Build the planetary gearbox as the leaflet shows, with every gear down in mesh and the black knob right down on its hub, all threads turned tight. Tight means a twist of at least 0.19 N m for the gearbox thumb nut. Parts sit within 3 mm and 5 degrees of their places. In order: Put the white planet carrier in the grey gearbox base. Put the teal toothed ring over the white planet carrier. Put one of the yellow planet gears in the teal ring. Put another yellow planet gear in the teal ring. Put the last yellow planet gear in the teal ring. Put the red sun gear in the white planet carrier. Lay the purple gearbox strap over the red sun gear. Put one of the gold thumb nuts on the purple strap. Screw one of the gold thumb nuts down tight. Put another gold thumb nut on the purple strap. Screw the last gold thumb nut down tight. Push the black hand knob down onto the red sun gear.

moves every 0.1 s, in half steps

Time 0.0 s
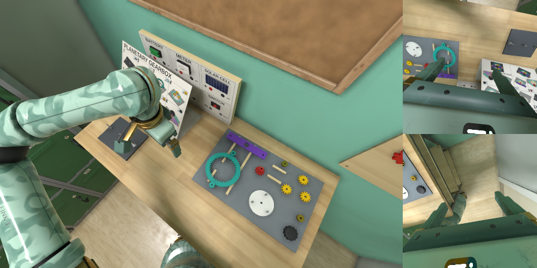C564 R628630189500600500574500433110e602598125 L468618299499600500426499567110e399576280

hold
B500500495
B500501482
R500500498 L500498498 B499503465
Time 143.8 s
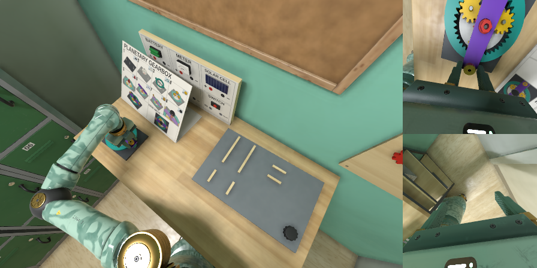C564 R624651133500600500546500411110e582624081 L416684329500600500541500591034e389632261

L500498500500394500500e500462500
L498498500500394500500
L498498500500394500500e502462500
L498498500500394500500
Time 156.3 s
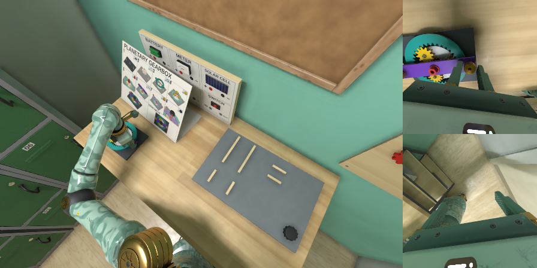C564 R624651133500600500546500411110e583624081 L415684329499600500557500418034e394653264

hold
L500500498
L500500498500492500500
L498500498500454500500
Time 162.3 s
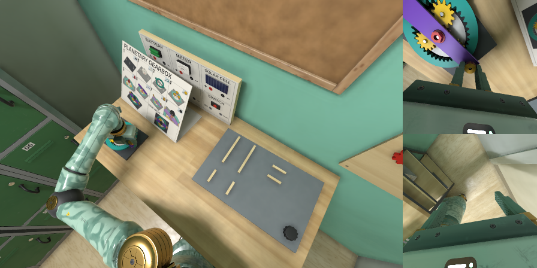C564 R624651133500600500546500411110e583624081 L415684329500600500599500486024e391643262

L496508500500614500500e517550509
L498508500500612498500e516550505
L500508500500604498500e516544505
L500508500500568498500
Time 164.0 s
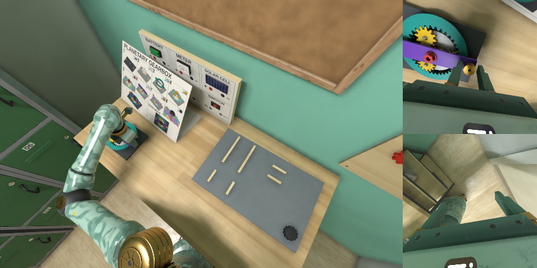C564 R624651133500600500545500411110e582624081 L416684329500600500590500457034e392648263

L496500498500384502500e488456497
L498500498500384500500
L498500502500386500500e492460496
L498500502500386500500
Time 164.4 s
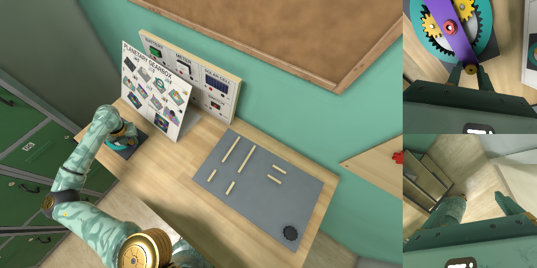C564 R624651133500600500546500411110e583624081 L415685329500600500592500539034e390639261

L500498502500388502500e496462500
L498498500500388502500
L500498502502386500500e498458500
L498498500502388500500
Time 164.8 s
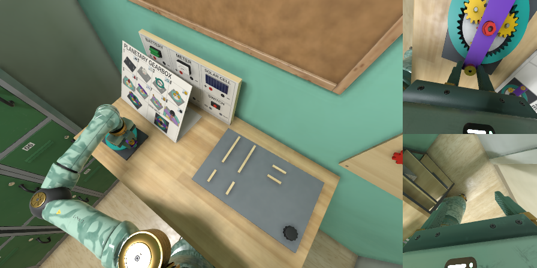C564 R624651133500600500546500411110e583624081 L415685329500600500534500594034e389630261

L500498500502388500500e500460498
L500498500500388500500
L498498500500386500500e504460504
L498498500500388500500
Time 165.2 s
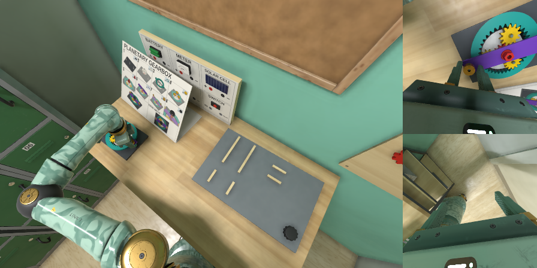C564 R624651133500600500546500411110e582624081 L415685329500600500454500589034e390621262

L500500500502388500500e508460504
L500500500502388500500
L500498500502388500500e512458505
L498496500502388500500
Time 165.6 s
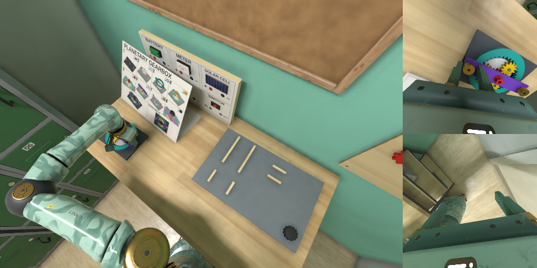C564 R624651133500600500546500411110e583624081 L415685329500600500404499527034e392612263

L500498500502386498500e514458507
L500498502502386498500
L500498502502388498500e521460511
L500498500502388500500
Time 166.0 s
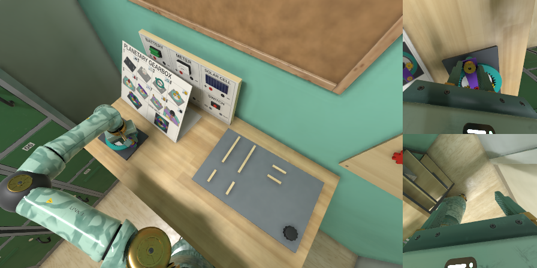C564 R624651133500600500546500411110e583624081 L415685329500600500415500447034e396602265

L500498500500388500500e525460511
L498498500502396498500
L498500500502434498500
L500500498500474500500
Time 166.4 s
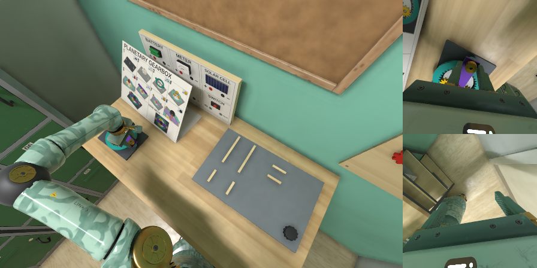C564 R624651133500600500546500411110e583624081 L415685329500600500469500405034e400595267

hold
L500500500500502500473
hold
hold
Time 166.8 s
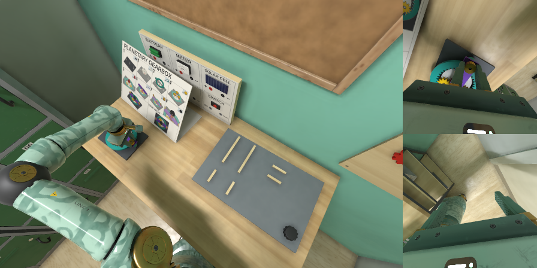C564 R624651133500600500546500411110e583624081 L415685328500600500470500405024e401595267

hold
L500498502500508500500
L500498502500546500500
L500498502500588500500e473536488
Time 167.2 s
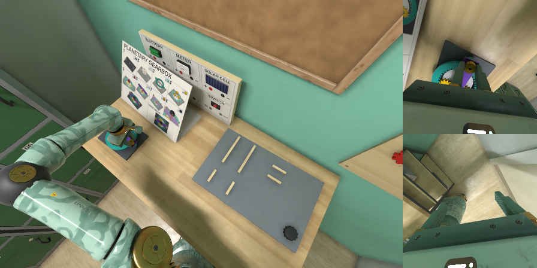C564 R624651133500600500546500411110e583624081 L415685329500600500458499409024e400596266

L500500500500608500500
L500500500498614500500
L498500498498614500500e477548489
L498500498498612500500
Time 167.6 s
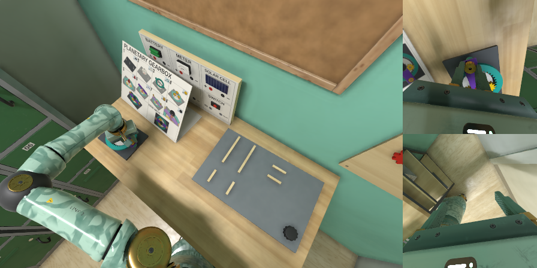C564 R624651133500600500546500411110e582624081 L415685329500600500405500467024e394605264

L498500498498614500500e479548489
L496502496498614500500
L496502496500612500500e486546493
L494502496500612502500
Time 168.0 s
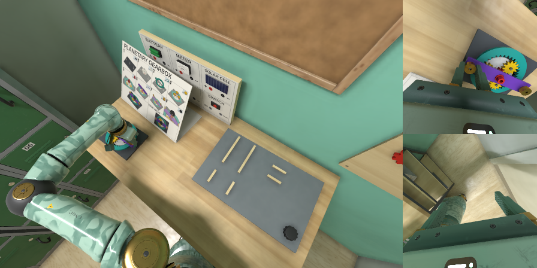C564 R624652133500600500545500411110e582624081 L416684329501600500412501548024e391615262

L494502498500612502500e492544496
L494502498498612502500e492548495
L494504498498614502500
L494504498500614500500e496544496
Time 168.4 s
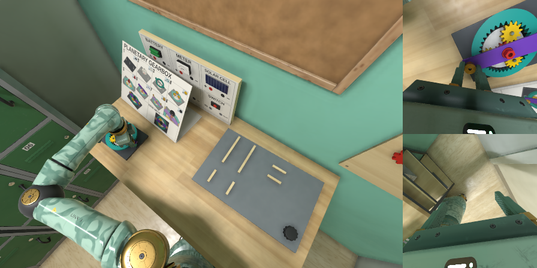C564 R624651133500600500546500411110e583624081 L416684329500600500475500597024e389624262

L494504498500614500500e498546498
L494504498500612500500
L494504498500612502500e502548502
L494504498500612502500
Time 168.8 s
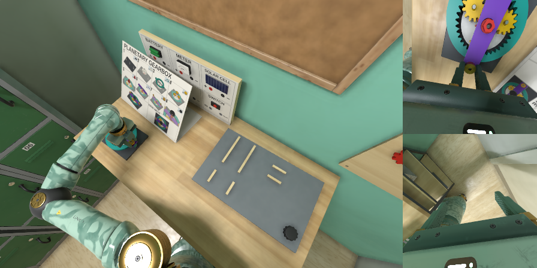C564 R624652133500600500546500411110e583624081 L416684329501600500555500584024e389633261

L494506498500612500500e504546500
L494506498500614500500
L494506498498612500500e508546502
L496506498498614500500
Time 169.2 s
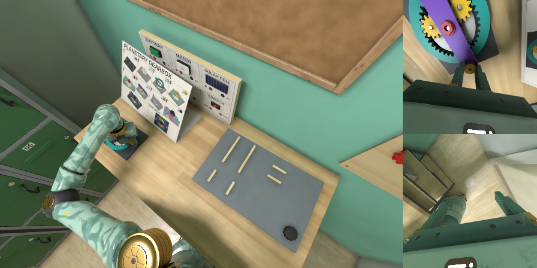C564 R624652133500600500546500411110e583624081 L416684329500600500599500517024e390641262

L496506498500614500500e512546507
L498506498500614500500
L498508498500612498500e516546507
L498508498498608498500e516542507
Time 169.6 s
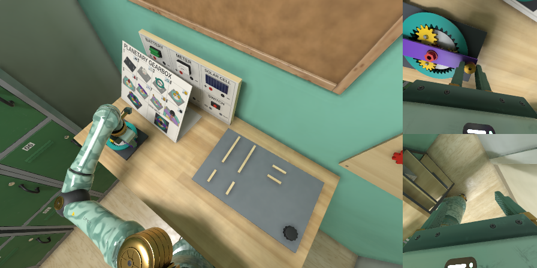C564 R624651133500600500546500411110e582624081 L415684329500600500580500440025e393650263

L500506500498578498500e512530505
L502504500500540500500
L502504500500514500500
hold
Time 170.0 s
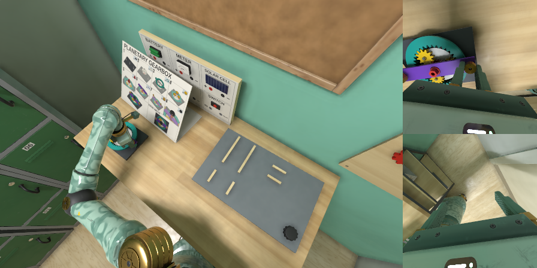C564 R624651133500600500546500411110e583624081 L415684329499600501552501415024e394654264

hold
L502504500498500498500
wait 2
L504504500500500498510
hold
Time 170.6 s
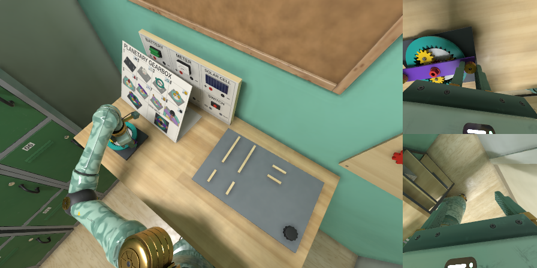C564 R624651133500600500546500411110e583624081 L415684329500600500552501414032e394654264

hold
hold
L502500500
L502488500
L506472500498498500528
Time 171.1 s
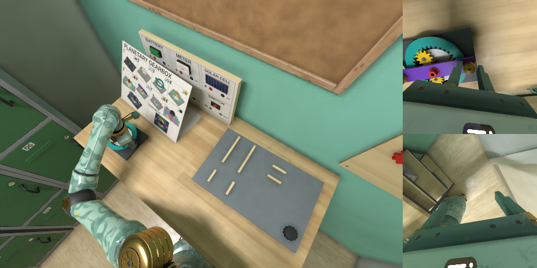C564 R624651133500600500546500411110e583624081 L415684329500600500551500414034e394653264

L527456490500492500500
L557452478500484500500
L584468469500476500500e492456506
L600486466500472500500e499468512
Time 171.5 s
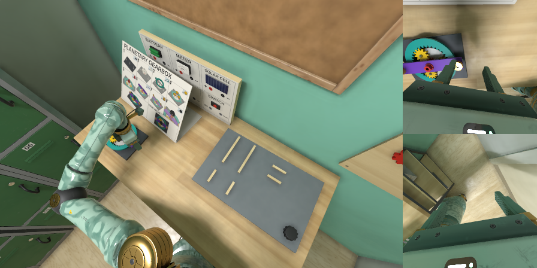C564 R624651133500600500546500411110e583624081 L426676325499600500560501420062e392643265

L606498463500470498500e507470524
L608500459500468498500e512468529
L610498459500468498500e518466539
L610498459500470498500e525470547
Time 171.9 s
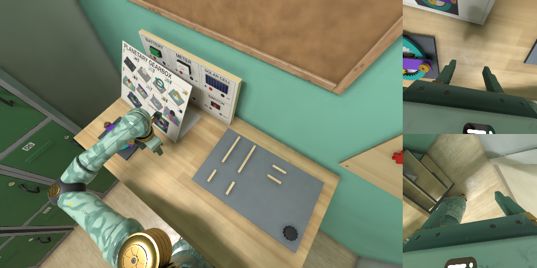C564 R624651133500600500546500411110e583624081 L448675317499600500576501435062e394636271

L610500461500470498500e533470554
L608500461500470500500e544472561
L610500459498468500500e554474567
L610500457498468498500e564480568
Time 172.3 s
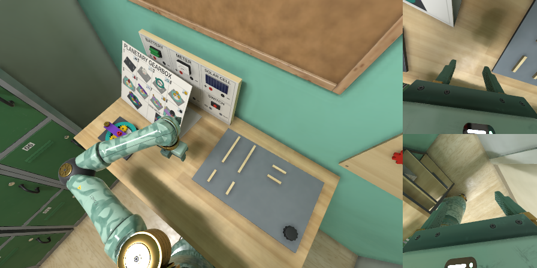C564 R624651133500600500546500411110e583624081 L470675308499600500588501453062e403630284

L609500455500470498500e576486570
L607498453500470498500
L605500450500470498500
L603502446500470498500
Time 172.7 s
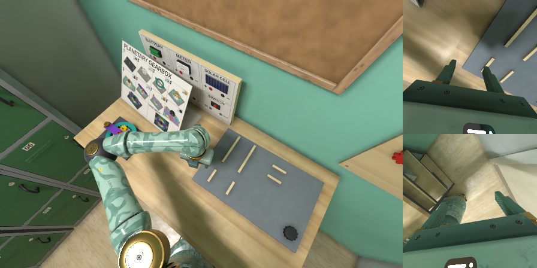C564 R624651133500600500546500411110e583624081 L492676299499600500596500474062e421628298

L601502444500470498500
L601502440500468498500
L598502436500468500500
L594502434500470500500e620498525
